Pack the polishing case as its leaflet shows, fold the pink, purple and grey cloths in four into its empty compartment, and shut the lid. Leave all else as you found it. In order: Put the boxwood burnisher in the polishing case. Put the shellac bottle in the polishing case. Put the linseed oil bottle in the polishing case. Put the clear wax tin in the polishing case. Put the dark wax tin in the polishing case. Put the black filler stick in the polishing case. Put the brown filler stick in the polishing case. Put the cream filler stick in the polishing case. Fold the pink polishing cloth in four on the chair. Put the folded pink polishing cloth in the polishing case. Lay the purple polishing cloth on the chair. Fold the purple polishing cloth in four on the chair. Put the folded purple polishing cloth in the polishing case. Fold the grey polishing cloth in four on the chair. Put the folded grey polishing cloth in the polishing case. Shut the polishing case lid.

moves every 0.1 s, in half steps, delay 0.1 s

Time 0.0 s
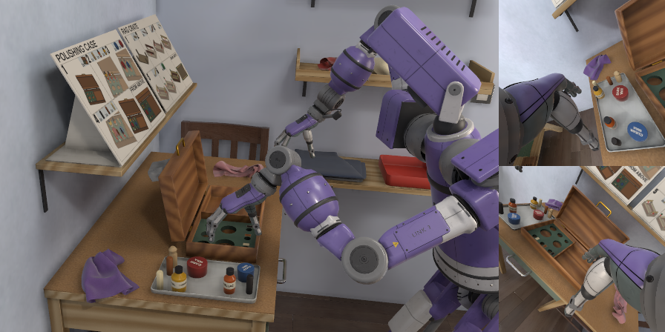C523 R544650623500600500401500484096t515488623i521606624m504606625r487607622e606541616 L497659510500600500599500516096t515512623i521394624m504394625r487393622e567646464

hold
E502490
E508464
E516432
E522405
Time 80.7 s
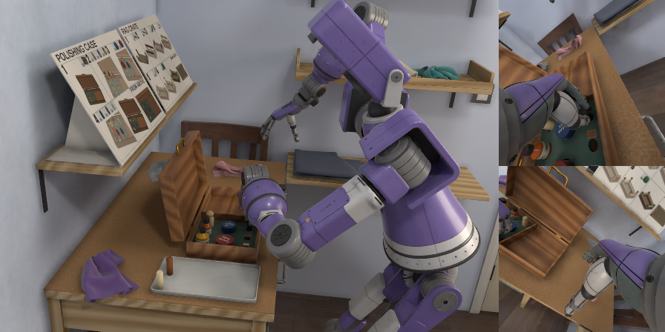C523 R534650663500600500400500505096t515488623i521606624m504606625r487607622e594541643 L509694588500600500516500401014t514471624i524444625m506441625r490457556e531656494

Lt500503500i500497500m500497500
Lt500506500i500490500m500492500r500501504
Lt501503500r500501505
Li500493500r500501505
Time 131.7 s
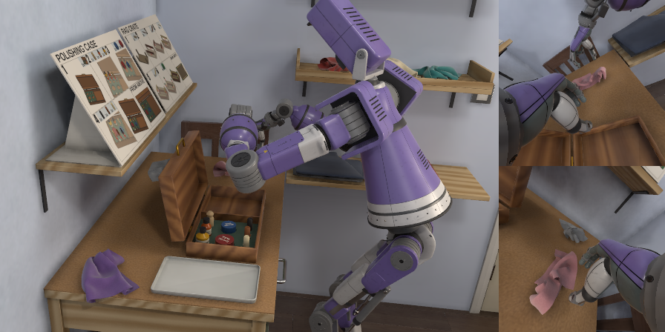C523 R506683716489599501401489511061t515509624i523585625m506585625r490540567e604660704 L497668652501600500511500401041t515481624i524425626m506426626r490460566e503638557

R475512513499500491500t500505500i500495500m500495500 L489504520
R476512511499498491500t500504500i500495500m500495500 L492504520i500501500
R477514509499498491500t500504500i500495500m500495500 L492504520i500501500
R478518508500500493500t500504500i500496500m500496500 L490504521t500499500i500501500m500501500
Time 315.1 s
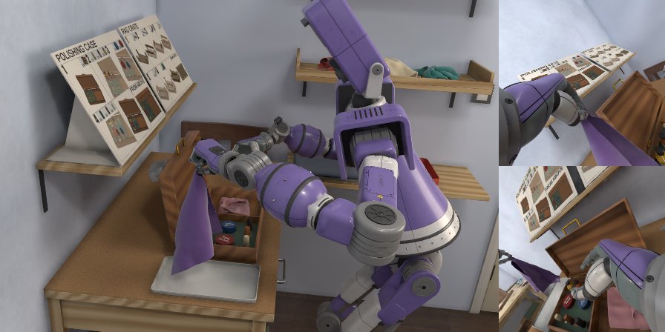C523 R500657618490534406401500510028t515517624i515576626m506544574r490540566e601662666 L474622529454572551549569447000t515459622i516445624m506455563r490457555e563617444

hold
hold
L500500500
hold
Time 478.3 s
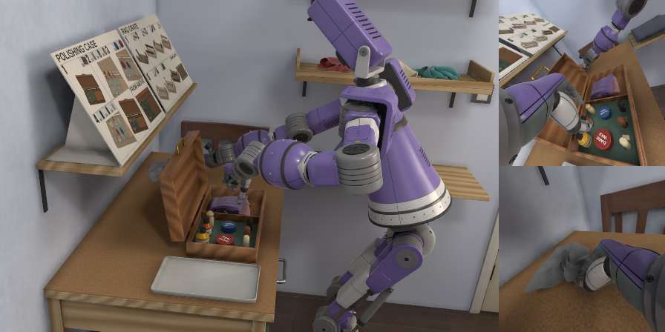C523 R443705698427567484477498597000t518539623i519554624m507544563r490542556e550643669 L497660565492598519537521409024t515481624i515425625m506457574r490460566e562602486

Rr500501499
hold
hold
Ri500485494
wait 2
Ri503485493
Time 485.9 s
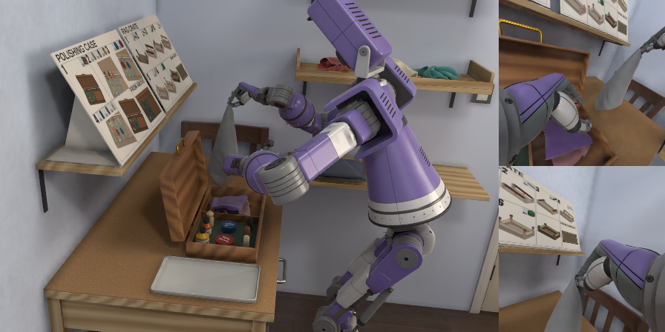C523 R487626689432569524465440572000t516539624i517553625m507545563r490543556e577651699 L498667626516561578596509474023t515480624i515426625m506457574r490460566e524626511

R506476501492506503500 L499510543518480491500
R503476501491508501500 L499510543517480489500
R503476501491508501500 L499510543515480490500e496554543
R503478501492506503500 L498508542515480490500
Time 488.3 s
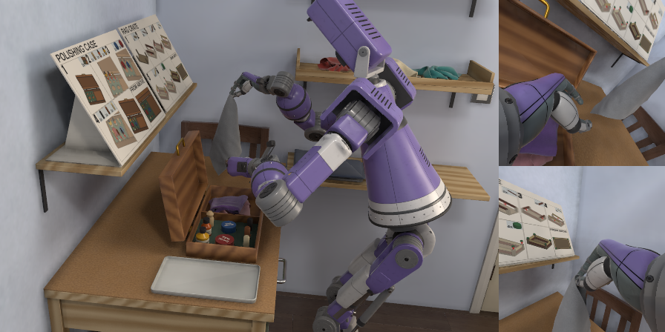C523 R489618689432569523472446580000t516539624i517553625m507545563r490543556e571649696 L497670642501543590600500498023t515480624i515426625m506457574r490460566e524645524

hold
hold
hold
hold
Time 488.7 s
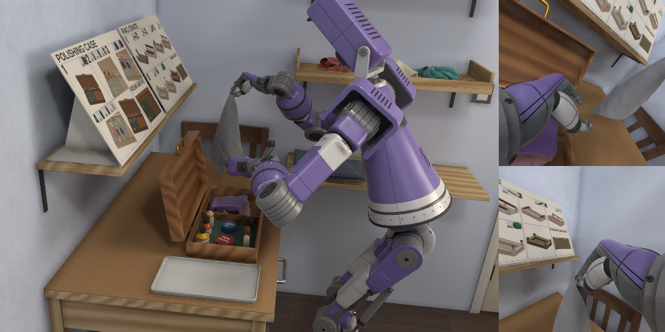C523 R489618689432569523472446580000t516539624i517553625m507545563r490543556e571649696 L497670642501543590600500498023t515480624i515426625m506457574r490460566e524645524

hold
hold
hold
hold
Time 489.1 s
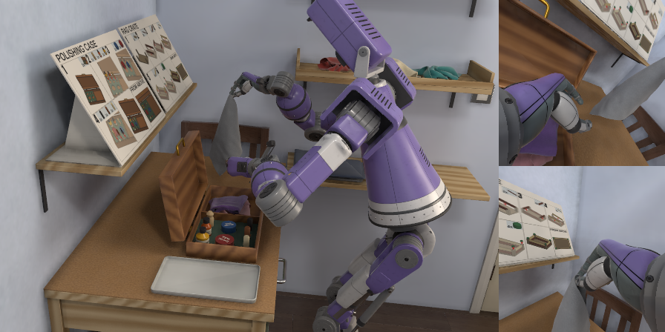C523 R489618689432569523472446580000t516539624i517553625m507545563r490543556e571649696 L497670642501543590600500498023t515480624i515426625m506457574r490460566e524645524

hold
hold
hold
hold
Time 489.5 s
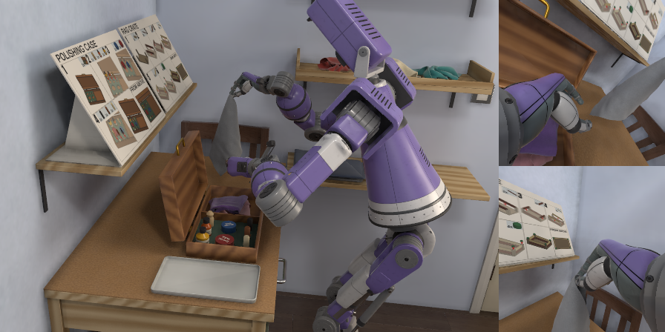C523 R489618689432569523472446580000t516539624i517553625m507545563r490543556e571649696 L497670642501543590600500498023t515480624i515426625m506457574r490460566e524645524

hold
hold
hold
hold
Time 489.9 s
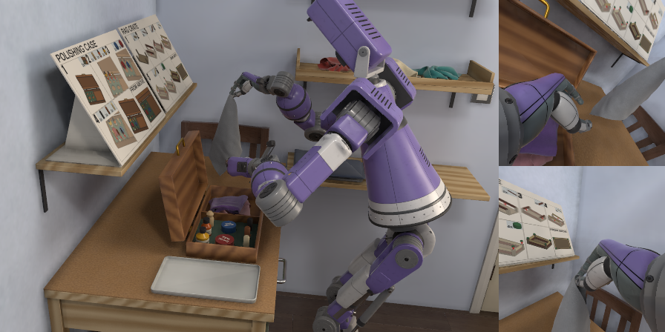C523 R489618689432569523472446580000t516539624i517553625m507545563r490543556e571649696 L497670642501543590600500498023t515480624i515426625m506457574r490460566e524645524

hold
hold
hold
hold
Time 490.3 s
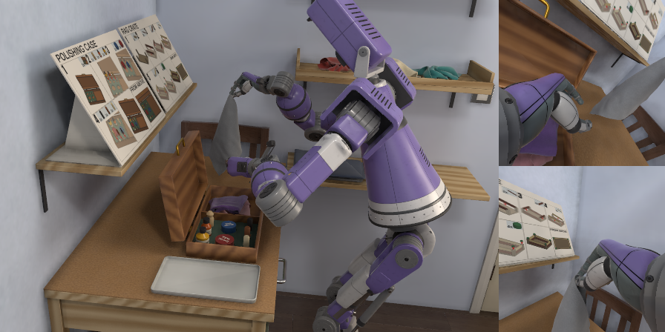C523 R489618689432569523472446580000t516539624i517553625m507545563r490543556e571649696 L497670642501543590600500498023t515480624i515426625m506457574r490460566e524645524

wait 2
R500500500502500499500
R498500501505502497500
R498500504512502493500
R498500504517502489500
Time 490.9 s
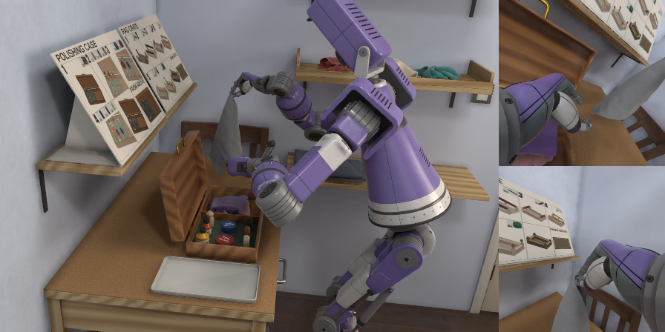C523 R488618689433570525472445578000t516539624i517553625m507545563r490543556e570648696 L497670642501543590600500498023t515480624i515426625m506457574r490460566e524645524

R496500505520502487500
R496500505521502489500e493480511
R496500505521504489500
R498500504521504489500
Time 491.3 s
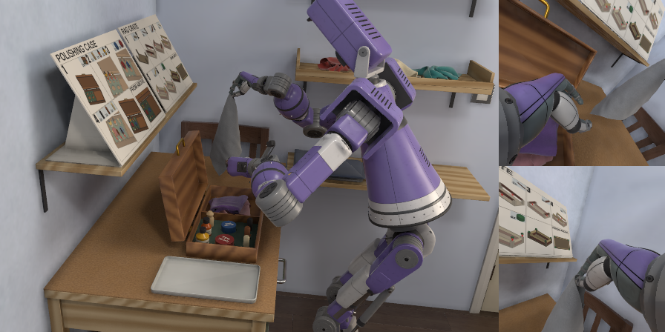C523 R488618691440571537468436570000t516539624i517553625m507545563r490543556e569644699 L497670642501543590600500498023t515480624i515426625m506457574r490460566e524645524

R498500504520502487500
R496500505520502487500
R496500505521502489500
R495502503521502489500
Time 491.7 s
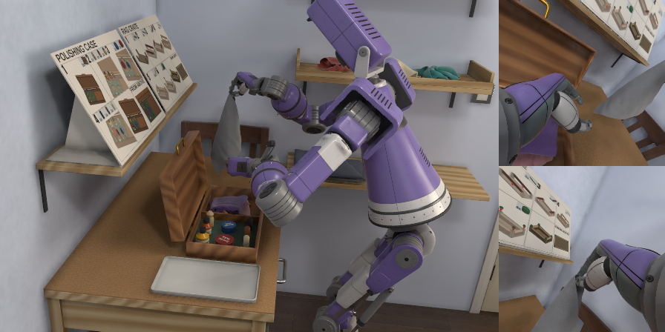C523 R487618692448569550463429560000t516539624i517553625m507545563r490543556e568642700 L497670642501543590600500498023t515480624i515426625m506457574r490460566e524645524

R497500502521502489500
R498500504520502487500
R497502507520504487500e496482509
R496502505521502489500
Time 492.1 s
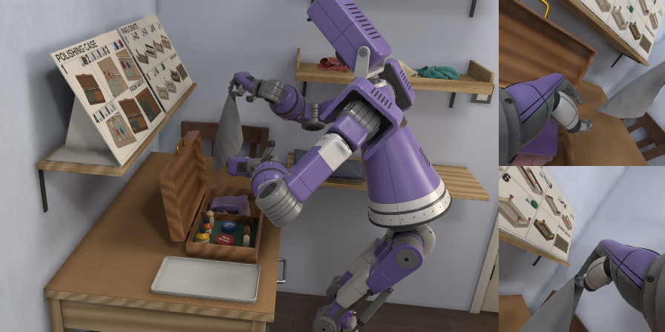C523 R487618694455565562457424549000t516539624i517553625m507545563r490543556e567639701 L497669642501543590600500498023t515480624i515426625m506457574r490460566e524645524

R496500505521502489500
R498502504519502488500
R497500502514502492500
R498502501508502495500
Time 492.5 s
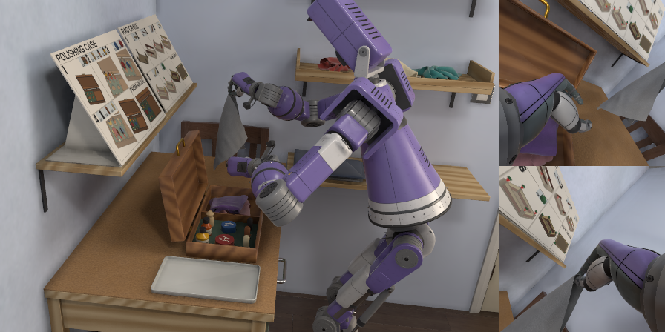C523 R487618695462558571451421538000t516539624i517553625m507545563r490543556e566637702 L497670642501543590600500498023t515480624i515426625m506457574r490460566e524645524

R500500500503500498500
R500500500
hold
hold
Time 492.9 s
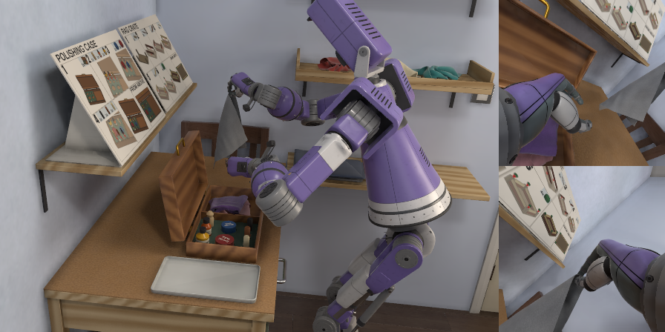C523 R486618695463557573450421536000t516539624i517553625m507545563r490543556e566637702 L497669642501543590600500498023t515480624i515426625m506457574r490460566e524645524

hold
hold
hold
hold
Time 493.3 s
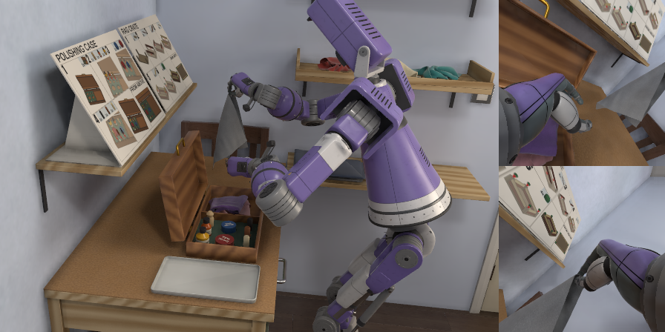C523 R486618695463557573450421536000t516539624i517553625m507545563r490543556e566637702 L497670642501543590600500498023t515480624i515426625m506457574r490460566e524645524

hold
hold
hold
hold
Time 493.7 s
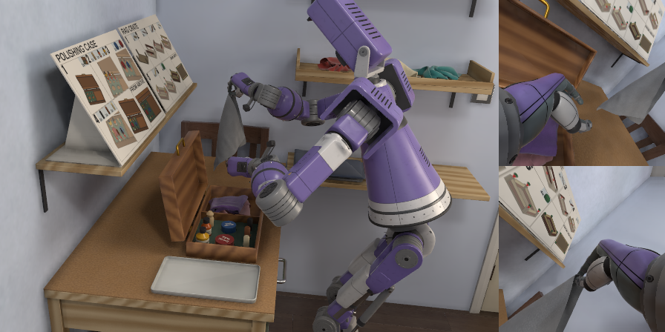C523 R486618695463557573450421536000t516539624i517553625m507545563r490543556e566637702 L497670642501543590600500498023t515480624i515426625m506457574r490460566e524645524

hold
hold
hold
hold
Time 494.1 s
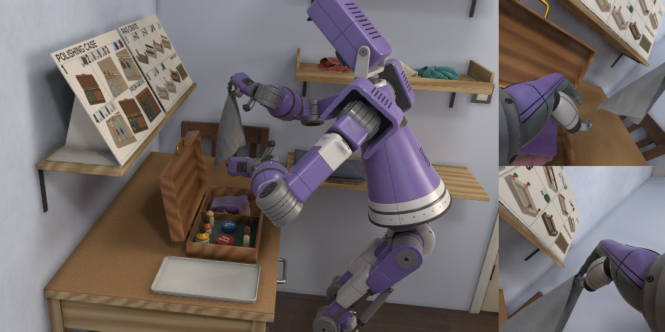C523 R486618695463557573450421536000t516539624i517553625m507545563r490543556e566637702 L497670642501543590600500498023t515480624i515426625m506457574r490460566e524645524

hold
hold
hold
hold
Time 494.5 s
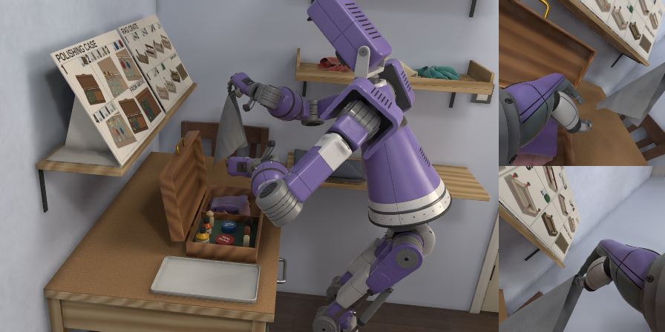C523 R486618695463557573450421536000t516539624i517553625m507545563r490543556e566637702 L497670642501543590600500498023t515480624i515426625m506457574r490460566e524645524

hold
hold
hold
hold
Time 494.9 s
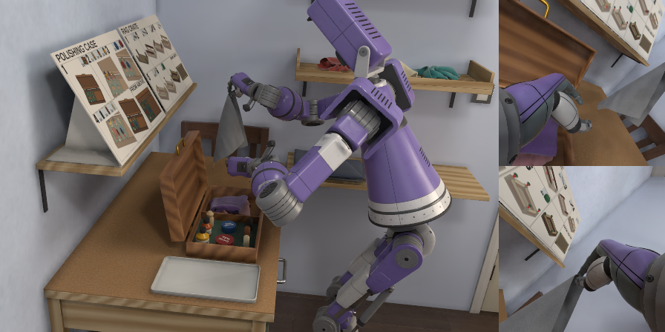C523 R486618695463557573450421536000t516539624i517553625m507545563r490543556e566637702 L497670642501543590600500498023t515480624i515426625m506457574r490460566e524645524

hold
hold
hold
hold
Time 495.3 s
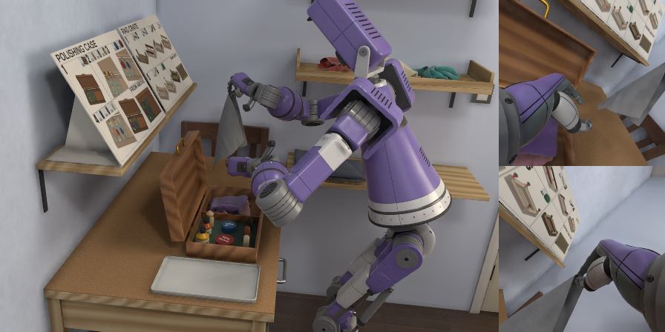C523 R486618695463557573450421536000t516539624i517553625m507545563r490543556e566637702 L497670642501543590600500498023t515480624i515426625m506457574r490460566e524645524

hold
hold
hold
hold
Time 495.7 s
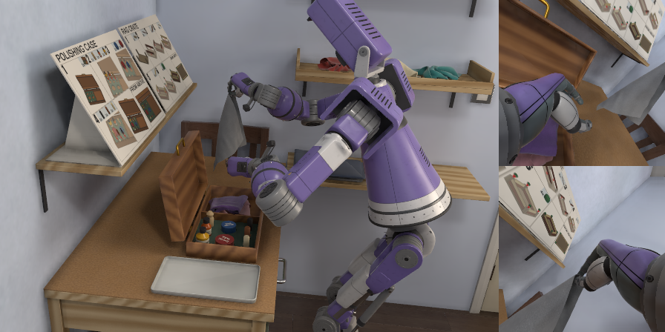C523 R486618695463557573450421536000t516539624i517553625m507545563r490543556e566637702 L497670642501543590600500498023t515480624i515426625m506457574r490460566e524645524

hold
hold
hold
hold
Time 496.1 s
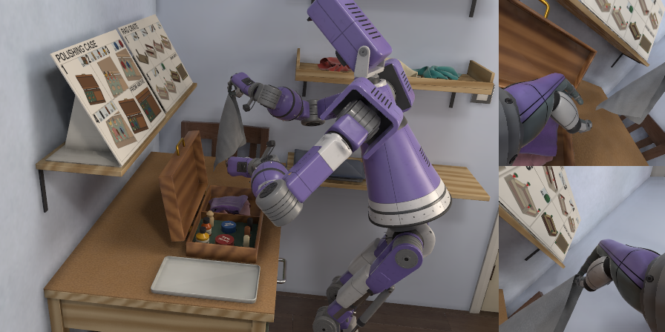C523 R486618695463557573450421536000t516539624i517553625m507545563r490543556e566637702 L497670642501543590600500498023t515480624i515426625m506457574r490460566e524645524

hold
hold
hold
hold
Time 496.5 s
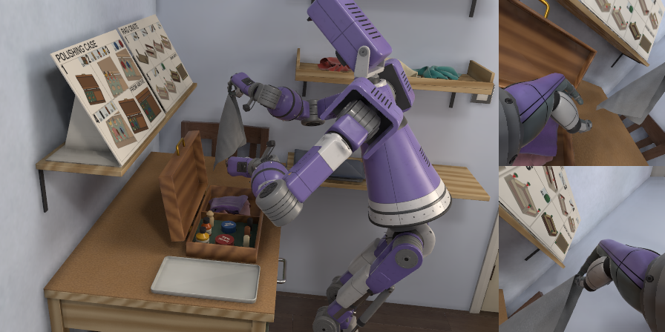C523 R486618695463557573450421536000t516539624i517553625m507545563r490543556e566637702 L497670642501543590600500498023t515480624i515426625m506457574r490460566e524645524

hold
hold
hold
hold
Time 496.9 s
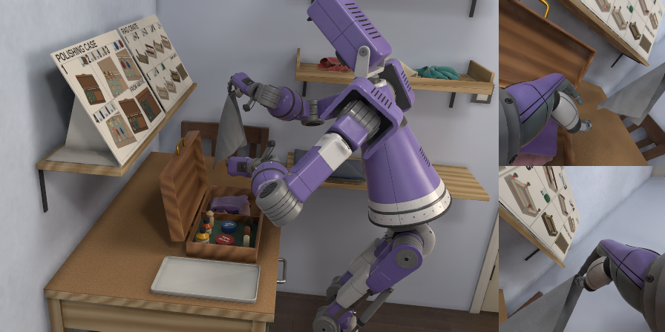C523 R486618695463557573450421536000t516539624i517553625m507545563r490543556e566637702 L497670642501543590600500498023t515480624i515426625m506457574r490460566e524645524

hold
hold
hold
hold
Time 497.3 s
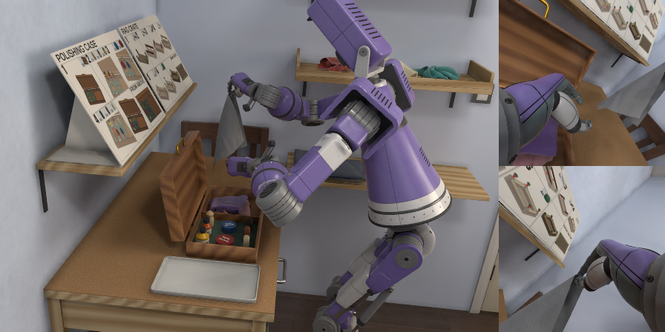C523 R486618695463557573450421536000t516539624i517553625m507545563r490543556e566637702 L497670642501543590600500498023t515480624i515426625m506457574r490460566e524645524

hold
hold
hold
hold
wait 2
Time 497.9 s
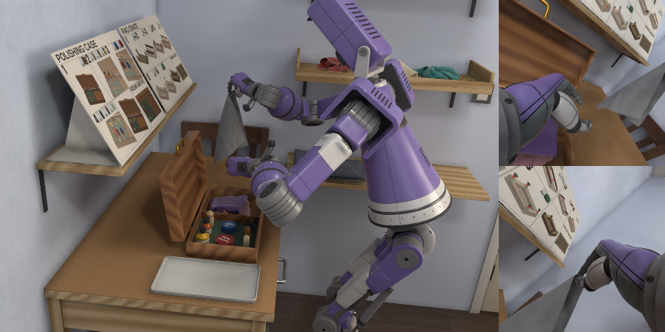C523 R486618695463557573450421536000t516539624i517553625m507545563r490543556e566637702 L497670642501543590600500498023t515480624i515426625m506457574r490460566e524645524

hold
hold
hold
hold
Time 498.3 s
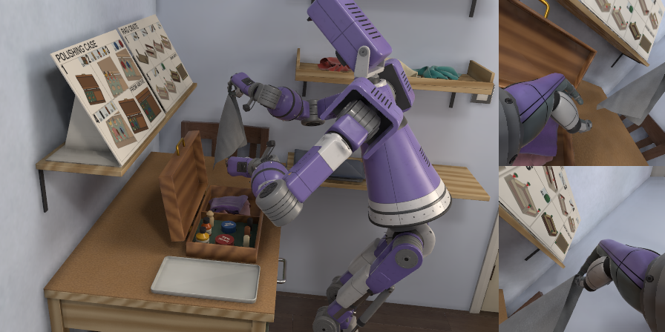C523 R486618695463557573450421536000t516539624i517553625m507545563r490543556e566637702 L497670642501543590600500498023t515480624i515426625m506457574r490460566e524645524

hold
hold
hold
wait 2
R499500498502500496500
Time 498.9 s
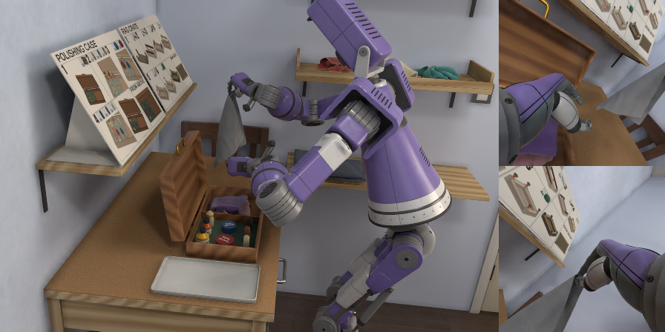C523 R486618695463557573450421536000t516539624i517553625m507545563r490543556e566637702 L497670642501543590600500498023t515480624i515426625m506457574r490460566e524645524

R497500495503500493500
R495502492507498489500
R493502488508498483500
R492502486509498480500
